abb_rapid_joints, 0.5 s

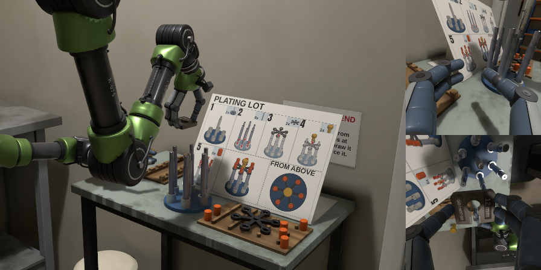R joints -11 11 131 -4 -101 -164, 496 -129 1070, 0 13 -99, -100 7 1, 57, tips 0 -37 145, 12 38 146, -12 38 147. L joints -2 -6 85 90 -93 -11, 484 -10 931, 59 -81 0, -81 -59 0, 28, tips 0 23 145, 12 -22 147, -12 -22 147. Torso joints 669. Camera -467 -916 1389, 77 58 -28, 61 -80 3
T_ROB_R: MoveAbsJ [-11.3,10.8,130.6,-4.4,-101.5,-164.3], vmax, fine, tool0;
T_ROB_R: g_MoveTo 57.4;
T_ROB_R: Set_thumb [0.0,-36.7,144.7];
T_ROB_R: Set_index [11.5,37.8,146.4];
T_ROB_R: Set_middle [-11.5,37.8,146.6];
T_ROB_L: MoveAbsJ [-1.5,-5.7,84.6,89.6,-92.6,-11.1], vmax, fine, tool0;
T_ROB_L: g_MoveTo 28.5;
T_ROB_L: Set_thumb [0.0,23.3,145.4];
T_ROB_L: Set_index [11.5,-22.2,146.7];
T_ROB_L: Set_middle [-11.5,-22.3,146.6];
Set_torso [668.8];

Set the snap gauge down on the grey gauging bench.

T_ROB_R: MoveAbsJ [-22.1,6.3,127.5,-10.1,-95.4,-161.3], vmax, fine, tool0;
T_ROB_R: g_MoveTo 42.3;
T_ROB_R: Set_thumb [0.0,-5.6,134.7];
T_ROB_R: Set_index [11.5,10.4,139.4];
T_ROB_R: Set_middle [-11.5,10.9,140.6];
T_ROB_L: MoveAbsJ [6.0,-1.5,81.2,88.2,-100.0,-10.4], vmax, fine, tool0;
T_ROB_L: g_MoveTo 31.9;
T_ROB_L: Set_thumb [0.0,24.8,145.4];
T_ROB_L: Set_index [11.5,-23.5,146.7];
T_ROB_L: Set_middle [-11.5,-23.3,146.6];
